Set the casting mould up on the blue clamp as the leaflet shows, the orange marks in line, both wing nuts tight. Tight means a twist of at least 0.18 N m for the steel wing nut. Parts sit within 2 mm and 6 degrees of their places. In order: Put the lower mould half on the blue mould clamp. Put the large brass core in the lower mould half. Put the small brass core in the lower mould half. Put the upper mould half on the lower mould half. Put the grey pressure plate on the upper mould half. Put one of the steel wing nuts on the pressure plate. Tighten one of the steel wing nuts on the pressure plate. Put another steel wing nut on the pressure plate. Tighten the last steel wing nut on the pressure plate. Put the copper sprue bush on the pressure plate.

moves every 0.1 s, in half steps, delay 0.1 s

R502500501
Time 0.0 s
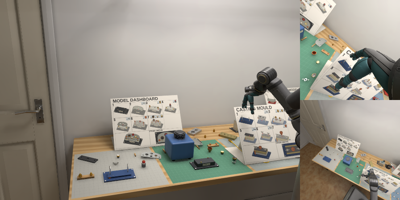C516 R624592537500600500496500600081t513490603i518589604m503590605e668607483

R502498501
R502492501e500492500
R502482501e500482500
R502472501e501472498
R502464501e501464498
R502456501e500458500
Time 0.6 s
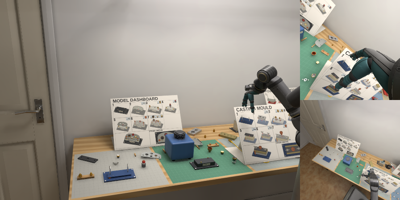C516 R624589537500600500496500600081t513490603i518589604m503590605e668604483

R503448502e495454506
R503440502e484456513
R502440501e482458516
R502446501e488456509
R502452501e498454503
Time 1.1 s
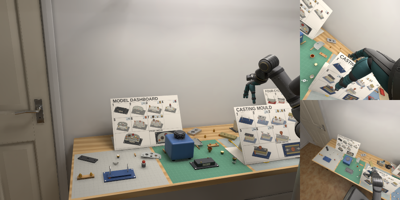C516 R624577537500600500496500600081t513490603i518589604m503590605e665594485

R502452501e500452500
R502450501e500452500
R502450501e497452500
R502452501e500452500
R502450501e496454502
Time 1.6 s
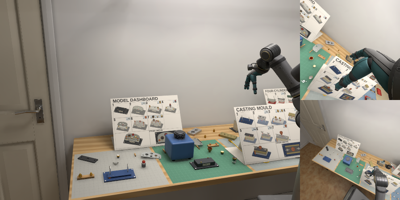C516 R624566537500600500496500600081t513490603i518589604m503590605e665583485

R503452502e500452500
R503452502e501452498
R503454502e505450497
R502450501e498452503
R502450501e499452502
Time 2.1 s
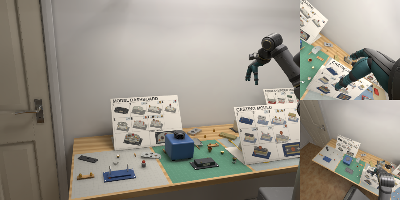C516 R624555537500600500496500600081t513490603i518589604m503590605e665572485

R502452501e501450498
R502450501e500452500
R502452501e501450498
R503450502e498452503
R503452502e501450498
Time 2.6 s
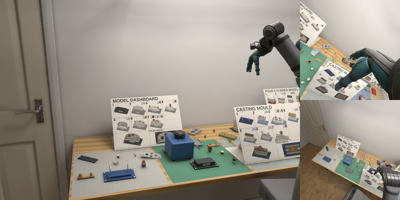C516 R624544537500600500496500600081t513490603i518589604m503590605e665561485

R503450502e500452500
R502452501e501450498
R502452501e500452500
R502452501e501452498
R502450501e500452500
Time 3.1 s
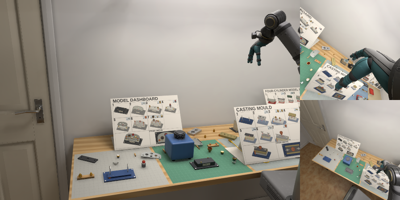C516 R624533537500600500496500600081t513490603i518589604m503590605e665550485

R503450502e501450498
R503450502e500450500
R503452502e504450498
R502452501e500452500
R502454501e504452498
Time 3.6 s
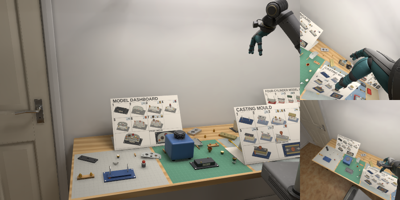C516 R624521537500600500496500600081t513490603i518589604m503590605e665539485

R502458501e513448490
R503466502e522446482
R503476502e517462485
R503486502e506480492
R502494501e500496500
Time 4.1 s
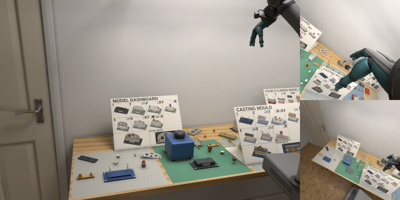C516 R624513537500600500496500600081t513490603i518589604m503590605e668527483

hold
hold
hold
hold
B501505502
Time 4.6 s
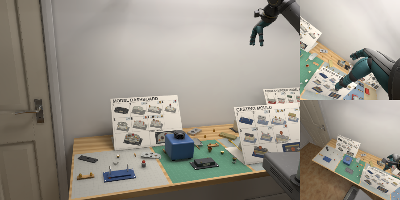C516 R624512537500600500496500600081t513490603i518589604m503590605e668527483

B502514504
B504524507
B506533510
B507542513
B508550516
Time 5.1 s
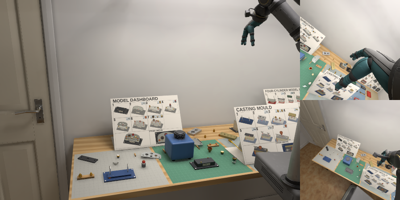C516 R611512537500600500494500600081t513490603i518589604m503590605e658527484

B509557518
B510562519
B511566520
B511568521
B511570521
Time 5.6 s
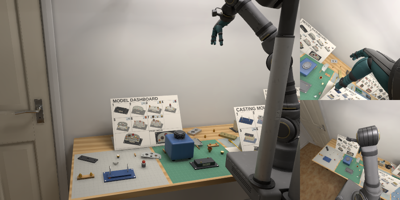C516 R574512536500600500487500599081t513490603i518589604m503590605e626527485

B511569521
B511567521
B510563520
B510558518
B509552516
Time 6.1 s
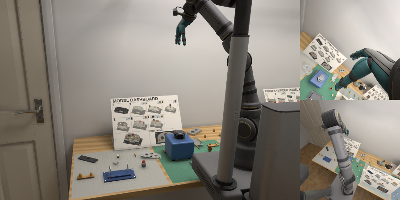C516 R532512531500600500479500598081t513490603i518589604m503590605e588527485

B508545514
B506536511
B504527508
B503517505
hold
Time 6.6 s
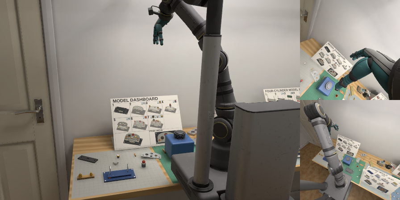C516 R509512527500600500475500597081t513490603i518589604m503590605e564527483

hold
hold
hold
hold
hold
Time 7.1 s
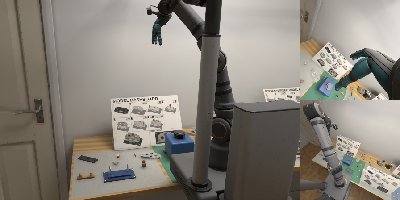C516 R508512527500600500475500597081t513490603i518589604m503590605e562527483

hold
R512514518500498500500t500502501i500498501m500497500
R526534538t500505501i500495501m500495500
R545556561500496500500m500495500
R558572577500494500500t500506500i500495500m500495500
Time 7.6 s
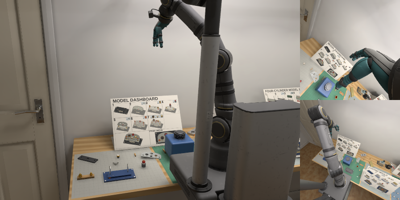C516 R511516531501600500474500597080t513493604i518585605m503586605e566526481

R565584589498490501500t500505500i500496500m500495500
R570588595498490501500t500511501i500493501
R570590598501488502500t500501500i500499500
R570590598501488502500
R570592598501486502500
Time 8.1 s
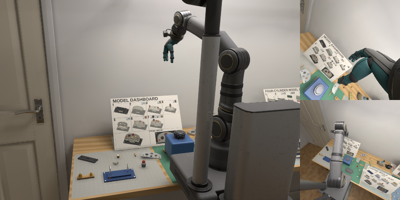C516 R525536551500600500466500594066t513501605i518579606m503581605e577525471

R569592596500486500500
R569592596502486499500
R569590596502486499500
R569590596500484500500
R569592596500484500500
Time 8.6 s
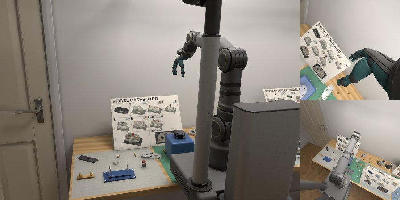C516 R541557573500600500456500590069t513499604i518580605m503580605e577525476

R569592596500484500500
R569592596503484500500
R569590596503484500500
R570592595503484500500
R568592595500484500500
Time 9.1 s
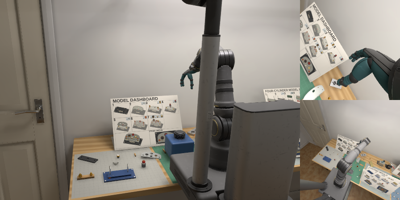C516 R557578595500600500444500583069t513498604i518580605m503580605e573528495

R568592595500484500500
R566594593500484500500
R565596591503484500500
R555608579503484500500
R545620564503486500500
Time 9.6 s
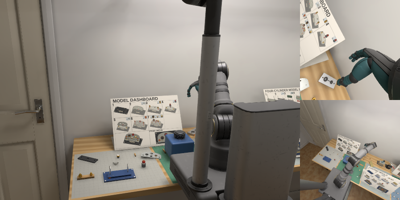C516 R572600617500600499434501575069t513498604i518580605m503580605e577543520

R529632541500486500500
R515640524501488502500
R503642510501488502500
R501638502502490499500
R499622498502492499500
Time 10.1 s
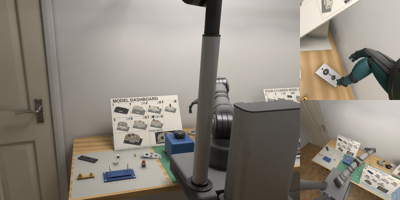C516 R577631624500600499427500568069t513498604i518580605m503580605e584564534

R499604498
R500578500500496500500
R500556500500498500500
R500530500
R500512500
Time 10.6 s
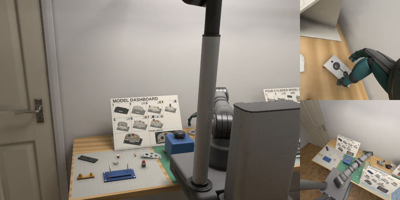C516 R577652624500600500424500565069t513498604i518580605m503580605e586576538

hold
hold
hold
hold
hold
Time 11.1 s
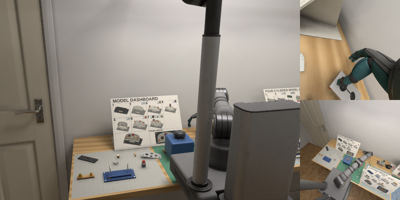C516 R577652624500600500424500566069t513498604i518580605m503580605e586577538

hold
hold
R503482500
R508466501
R534460506500506500500
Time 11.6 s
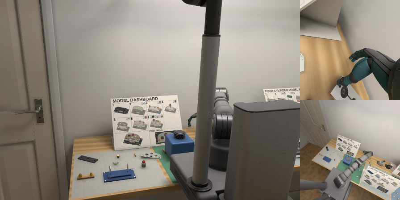C516 R577651624500600500424500565069t513498604i518580605m503580605e586576538

R560470513500512500500
R574494517500516500500
R567516515500518500500
R543532511500514500500
R521536506
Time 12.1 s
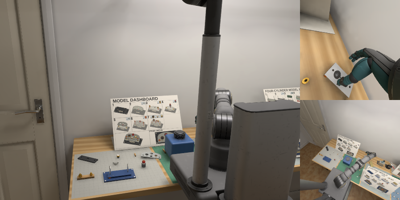C516 R590648627500600500431500573069t513498604i518580605m503580605e590579537

R507526502
hold
hold
hold
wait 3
R500476500
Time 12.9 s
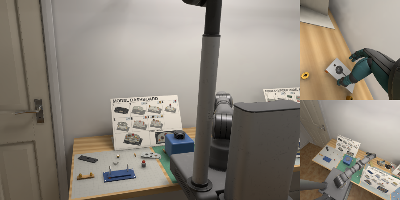C516 R592652627500600500433500574069t513498604i518580605m503580605e592584538

R503450497500502500500
R527424488500506500500e498434488
R553414477500512500500e505422481
R589422463500520500500
R611438452500524500500
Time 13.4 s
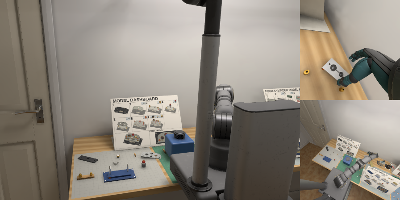C516 R598639625500600500437500577069t513498604i518580605m503580605e592574536

R626452448500528500500
R629458446498528501500
R627462447498528501500
R624462447500526500500
R611466452499522498500
